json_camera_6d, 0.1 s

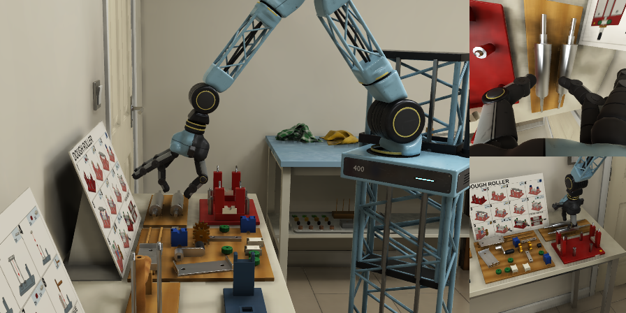R -169 93 1759, -29 94 19, -96 -27 -12, 43, tips 0 -34 176, 30 125 157, 0 32 178, -30 124 157. Base. Camera 1404, 2 -98 -21
{"arm": {"position": [-0.169, 0.093, 1.759], "rotation": [0.059, 0.213, -0.975, -0.955, -0.271, -0.117], "gripper": 0.043, "thumb": [0.000, -0.034, 0.176], "index": [0.030, 0.125, 0.157], "middle": [0.000, 0.032, 0.178], "ring": [-0.030, 0.124, 0.157]}, "base": [0.000, 0.000, 0.000]}

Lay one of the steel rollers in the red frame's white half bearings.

{"arm": {"position": [-0.169, 0.099, 1.760], "rotation": [0.059, 0.213, -0.975, -0.955, -0.271, -0.117], "gripper": 0.043, "thumb": [0.000, -0.035, 0.176], "index": [0.030, 0.125, 0.157], "middle": [0.000, 0.032, 0.178], "ring": [-0.030, 0.125, 0.157]}, "base": [0.000, 0.000, 0.000]}
